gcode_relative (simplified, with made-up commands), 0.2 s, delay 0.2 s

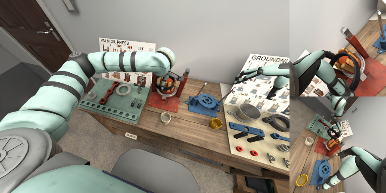R 466 -255 293, -1 0 -100, 50 87 0, 81, tips 13 -10 103, 18 89 104, 3 90 105. L 525 50 193, -1 1 -100, -100 4 1, 81, tips 13 19 98, 18 -97 100, 4 -96 102. Base. Head 18 46. Camera 150 23 570, 54 22 -81, 30 -95 -5

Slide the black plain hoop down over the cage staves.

T2 G91 G1 X25.8 Y-1.4 Z-4.7 A0.0 B0.1 C0.4 S80.6
